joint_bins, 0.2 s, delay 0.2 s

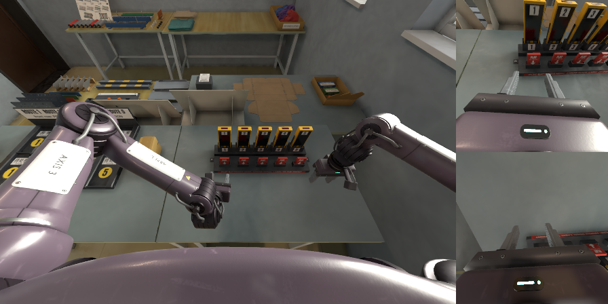R joints 48 72 -58 105 -83 -14 118, 415 -362 969, 2 1 -100, -1 100 1, 55. L joints 83 16 -130 119 -45 -84 -10, 430 34 969, 85 -12 -51, -14 -99 0, 55. Torso joints 850. Base. Head 0 54. Camera 129 -2 1551, 58 0 -81, 0 -100 0

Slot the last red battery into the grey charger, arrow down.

128 128 128 128 128 128 128 127 128 128 128 128 128 128 128 127 128 128 128 128 128 128
